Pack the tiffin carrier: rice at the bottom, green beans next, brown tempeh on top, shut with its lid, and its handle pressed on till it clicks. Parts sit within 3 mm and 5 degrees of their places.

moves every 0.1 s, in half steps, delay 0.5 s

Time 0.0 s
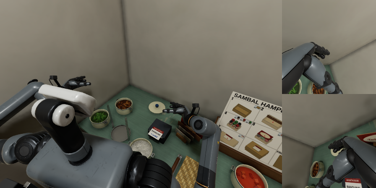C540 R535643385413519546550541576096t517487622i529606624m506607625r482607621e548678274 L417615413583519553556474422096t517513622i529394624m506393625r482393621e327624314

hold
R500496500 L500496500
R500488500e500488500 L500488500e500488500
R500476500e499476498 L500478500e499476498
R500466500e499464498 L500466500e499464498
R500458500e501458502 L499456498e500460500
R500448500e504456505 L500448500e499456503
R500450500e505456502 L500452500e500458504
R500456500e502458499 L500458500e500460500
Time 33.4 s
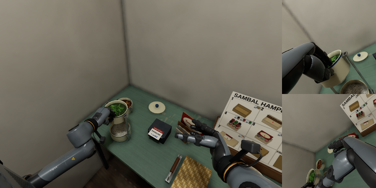C540 R535597316426519565566541563096t517487622i529606623m506607625r482607621e523632205 L456647371523584549472554421000t517461622i524445624m506450624r487444621e369644277

L499504498
L499506498
L499508498
L499508498
L500506500
L500506500
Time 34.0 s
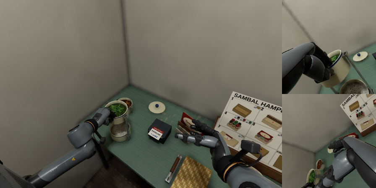C540 R535597316426519565566541563096t517487622i529606623m506607625r482607621e523632205 L456648371523584549472554421000t517461622i524445624m506450624r487444621e369644277

L499508498
L499508498
L499504498
Lt501475489
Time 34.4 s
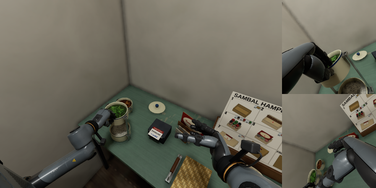C540 R535597316426519565566541563096t517487622i529606623m506607625r482607621e523632205 L456650370523584549472554421000t517461622i524445624m506450624r487444621e369644276

hold
L500498500
hold
L499502498
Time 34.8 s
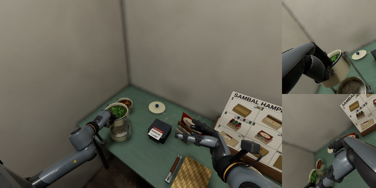C540 R535597316426519565566541563096t517487622i529606623m506607625r482607621e523632205 L456652370523584549472554421000t517461622i524445624m506450624r487444621e369644275

L499508498
L499518498
L499526498
L497534499
L500540500
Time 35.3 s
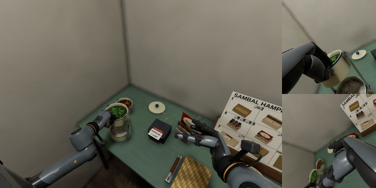C540 R535597316426519565566541563096t517487622i529606623m506607625r482607621e523632205 L456653371523584549472554421000t517461622i524445624m506450624r487444621e369644275

L500546500
L500550500e501500493
L499548498e497500503
L499542498e494498507
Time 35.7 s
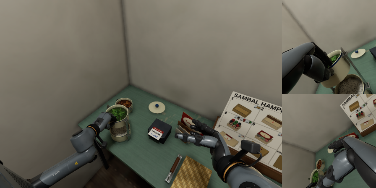C540 R535597316426519565566541563096t517487622i529606623m506607625r482607621e523632205 L456658370523584549472554421000t517461622i524445624m506450624r487444621e369644273

L499534498e495498509
L499528498e494500511
L499520498e496500510
L500512500
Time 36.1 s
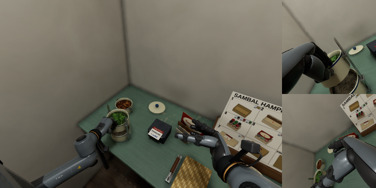C540 R535597316426519565566541563096t517487622i529606623m506607625r482607621e523633205 L456669370523584549472554421000t517461622i524445624m506450624r487444621e369644272

L500504500
hold
hold
L498500501500500500500t500487495i499511495m500505497r500503499
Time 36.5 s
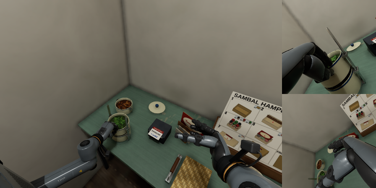C540 R535597316426519565566541563096t517487622i529606623m506607625r482607621e523633205 L456677370523584549472554421000t517461622i524445624m506450624r487444621e368644274

Lt500501500i500501500m500501500r500501500
Li500499500m500499500r500499500
L499500498t500502500i500499500m500498500r500498500
Lt500501500i500498500m500498500r500497500
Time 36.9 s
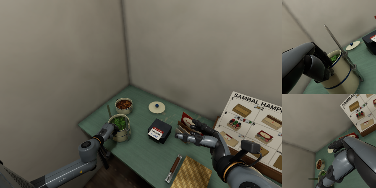C540 R535597316426519565566541563096t517487622i529606623m506607625r482607621e523632205 L456678370523584549472554421000t517461622i524445624m506450624r487444621e368644274

Lt500502500i500498500m500497500r500497500
Lt499510500i501492499m500487499r499492500
Lt499512501i501490499m500488500
Lt499508501i501493500
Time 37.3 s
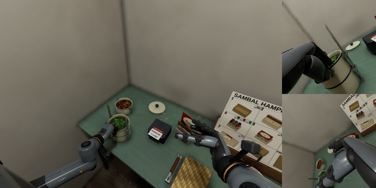C540 R535597315426519565566541563096t517487622i529606623m506607625r482607621e523632205 L456678371523584549472554421002t518464622i524443625m506448625r486443621e368644274

Lt500501501i500498501
hold
Li500501500
hold
hold
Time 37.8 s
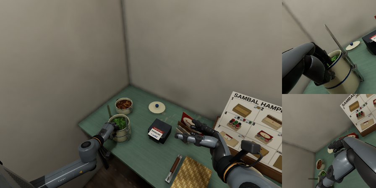C540 R535597315426519565566541563096t517487622i529606623m506607625r482607621e523632205 L456679370523584549472554421021t517473623i525434624m506436624r486435621e368644274

L500484500t500502500i500498500m500497500r500498500
L500466500
L501448502m500498500
L502432506
L509422522500504500500e494502539
L514418542500508500500e494502567
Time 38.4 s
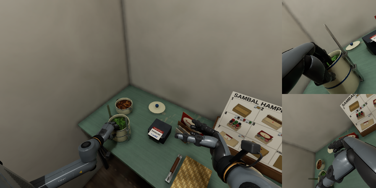C540 R535597315426519565566541563096t517487622i529606623m506607625r482607621e523632205 L456678370523584549472554421022t517472624i525434625m506435625r486434621e368644274

L514424563500512500500e495496586
L511436577500516500500e491488596
L505444584500518500500e485478603
L499452589500520500500e476468602
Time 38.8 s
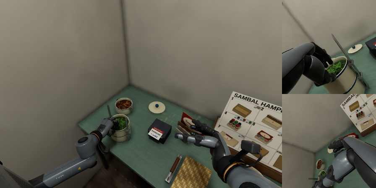C540 R535597315426519565566541563096t517487622i529606623m506607625r482607621e523633205 L457665372524584549472554421026t517474624i525432625m506432625r486432621e367644278

L494460593501520497500e473456599
L490468594501520497500
L483480597502522499500
L477494599500522500500
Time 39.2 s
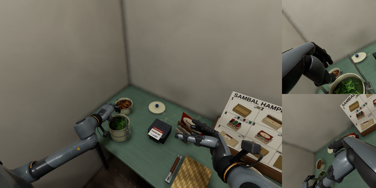C540 R535597315426519565566541563096t517487622i529606623m506607625r482607621e523632205 L460650386529584546464554424026t517474624i525432625m506432625r486432621e365641299

L471512595499522498500
L468532588501522497500
L466554572501522497500
L466570556499520498500
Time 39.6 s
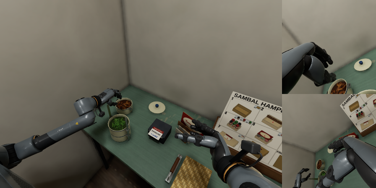C540 R535597315426519565566541563096t517487622i529606623m506607625r482607621e523632205 L459642407536583542452555431026t517474624i525432625m506432625r486432621e358629320

L472572539500516500500
L479566523500512500500
L489552511500508500500
L496532506500504500500
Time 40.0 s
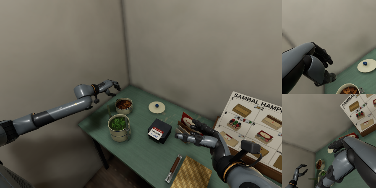C540 R535597315426519565566541563096t517487622i529606623m506607625r482607621e523632205 L454645425542583536443555440026t517474624i525432625m506432625r486432621e355617332

L498516501
hold
hold
hold
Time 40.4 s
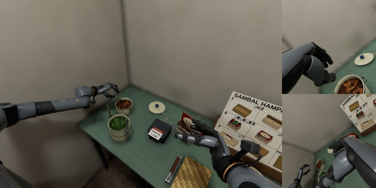C540 R535597316426519565566541563096t517487622i529606623m506607625r482607621e523632205 L448661434547583530435556448026t517474624i525432625m506432625r486432621e359604344

L501512497
L501526497
L499538498
L498548501
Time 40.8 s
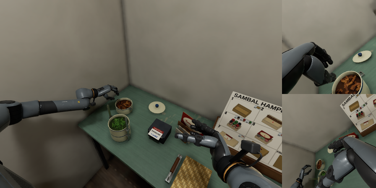C540 R535597315426519565566541563096t517487622i529606623m506607625r482607621e523632205 L448664435548583529435556449026t517474624i525432625m506432625r486432621e360604344

L500560500500502500500
L499568498
L499568498
L500564500
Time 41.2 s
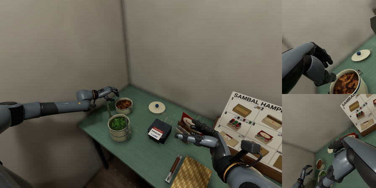C540 R535597315426519565566541563096t517487622i529606623m506607625r482607621e523632205 L447669434548583529435556449026t517474624i525432625m506432625r486432621e362606344

L500554500
L500544500
L500530500
L500520500
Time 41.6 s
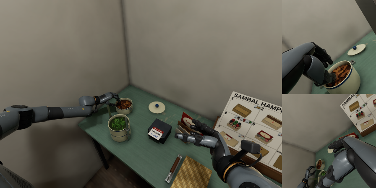C540 R535597316426519565566541563096t517487622i529606623m506607625r482607621e523632205 L447683434548583529434556449026t517474624i525432625m506432625r486432621e370612344

L500510500
hold
hold
Lt500496500i500503500m500503500r500503500
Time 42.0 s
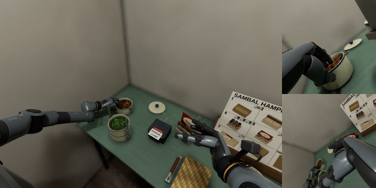C540 R535597315426519565566541563096t517487622i529606623m506607625r482607621e523632205 L447693434548583529434556449026t517474624i525432625m506432625r486432621e381617343

Lt500494500i499505500m500505500r500505500
Li499505500m500505500r500505500
Lt500495500i499506500m500505500r500505500
Lt500496500i499506500m500505500r500505500
Lt500496500i499506500m500505500r500505500
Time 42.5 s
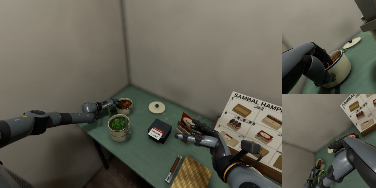C540 R535597315426519565566541563096t517487622i529606623m506607625r482607621e523632205 L447694434548583529434556449025t517474624i525433625m506432625r486432621e382618343

Lt500501500i499506500m500505500r500505500
Lt500501500i499506500m500505500r500506500
Li500502500m500505500r500500499
Lm500505500r500499499
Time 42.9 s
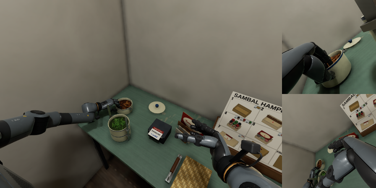C540 R535597315426519565566541563096t517487622i529606623m506607625r482607621e523632205 L447694434548583529434556449012t517468624i525440625m506439625r486439621e382618343

Lt501485495i499509496m500503498r500503499
Lt503473490i499516493m500505496r500503499
Lt504466484i498522490m500507495r500505498
Lr500506498
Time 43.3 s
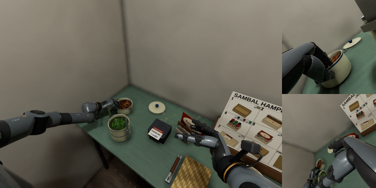C540 R535597315426519565566541563096t517487622i529606623m506607625r482607621e523632205 L447694434548583529434556449008t517468624i524444626m506444625r487443622e382618343

Lt505469486i498522490m500508496
L500498500502500499500t505470486
hold
Lr501506497
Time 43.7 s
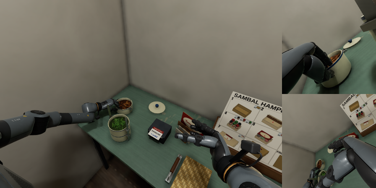C540 R535597316426519565566541563096t517487622i529606623m506607625r482607621e523632205 L447695434548583528434555449000t516463622i524446625m506447623r486442621e382618343

L500498500
L500488500
L500476500
L502458499502498499500
L500442496
L502424495503498497500
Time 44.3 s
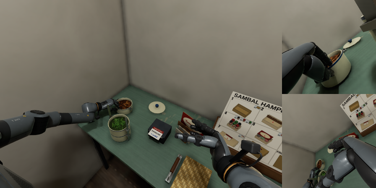C540 R535597316426519565566541563096t517487622i529606623m506607625r482607621e523632205 L447694434548583529434555449000t517464623i524446625m506448624r487443621e382618343

L507412491
L514404486
L518398480502498499500
L523396471
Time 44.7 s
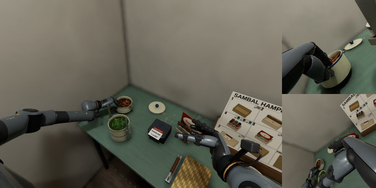C540 R535597316426519565566541563096t517487622i529606623m506607625r482607621e523632205 L448687434547584529434555448000t517464623i524446625m506448623r487444621e372614343

L525398464
L528406452501500497500
L528414441
L526424429501500497500i498523489m500506496r500504499
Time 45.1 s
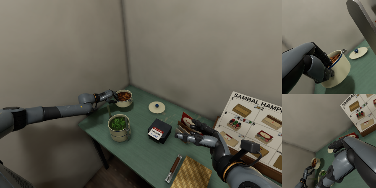C540 R535597316426519565566541563096t517487622i529606623m506607625r482607621e523632205 L450667431547583530435555447000t517464623i524446625m506448623r487444620e360610340

L522432420
L513446409501498497500
L504456402
L492470398i498522489m500506497r500506498
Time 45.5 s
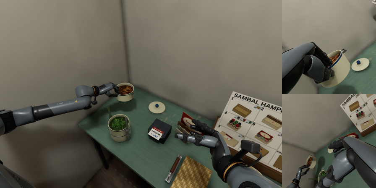C540 R535597316426519565566541563096t517487622i529606623m506607625r482607621e523632205 L456647421546583530436555447000t517464623i524446625m506448623r487444620e353611335

L480480400
L469490411502500499500
L465494423
L465498439
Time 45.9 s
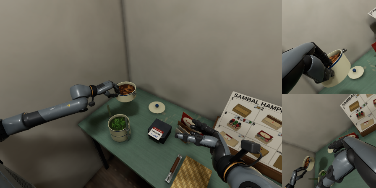C540 R535597316426519565566541563096t517487622i529606623m506607625r482607621e523632205 L459634402546583531437556446000t517464623i524446625m506448623r487443621e347616326

L466500453
L474502467
L483502479
hold
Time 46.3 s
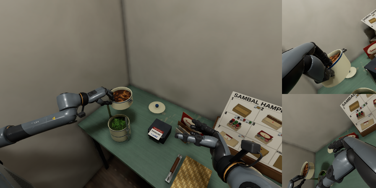C540 R535597316426519565566541563096t517487622i529606623m506607625r482607621e523632205 L453631383546583532437556446000t517464623i524446625m506448624r487444621e338618312

L499500496
L501498497501500497500
hold
hold
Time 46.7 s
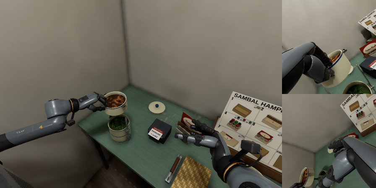C540 R535597316426519565566541563096t517487622i529606623m506607625r482607621e523632205 L447631375546583532437556446000t517464623i524446625m506448624r487444621e333616303

L501510497502502499500
L502526499
L502540499500504500500
L502546499
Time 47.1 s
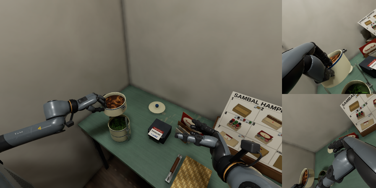C540 R535597316426519565566541563096t517487622i529606623m506607625r482607621e523632205 L447631375546583532437556446000t517464623i524446625m506448624r487444621e332616303

L502544499500502500500
L499538498
L499528498
L499518498
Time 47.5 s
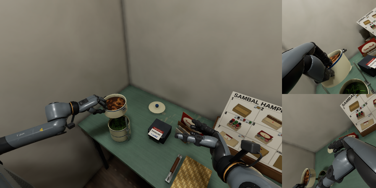C540 R535597316426519565566541563096t517487622i529606623m506607625r482607621e523632205 L447637375547583531436556447000t517464623i524446625m506448624r487444621e333618302

L499506498
hold
Lm500505497r500507497
hold
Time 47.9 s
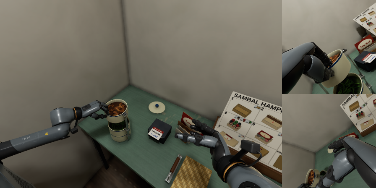C540 R535597316426519565566541563096t517487622i529606623m506607625r482607621e523632205 L448646375546583530435555447000t517464623i524446625m506448624r487444621e335621299

hold
L500498500
L500500500
L499504498
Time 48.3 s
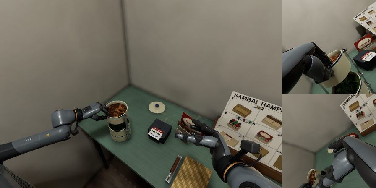C540 R535597316426519565566541563096t517487622i529606623m506607625r482607621e523632205 L448647375547583530435555447000t517464623i524446625m506448624r487444621e335622299

L497506499
L497508499
L499508498
L500508500
L500508500
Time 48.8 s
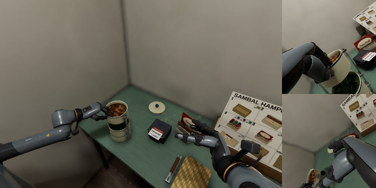C540 R535597316426519565566541563096t517487622i529606623m506607625r482607621e523632205 L448648375547583530435555447000t517464623i524446625m506448624r487444621e336622299

L499508498
L499506498
L499502498
hold
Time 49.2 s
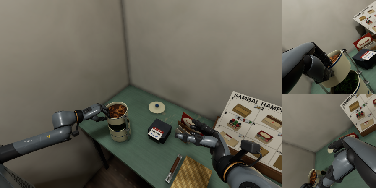C540 R535597316426519565566541563096t517487622i529606623m506607625r482607621e523632205 L447650375547583530435555447000t517464623i524446625m506448624r487444621e336623298

hold
L500508500
L500518500
L499526498
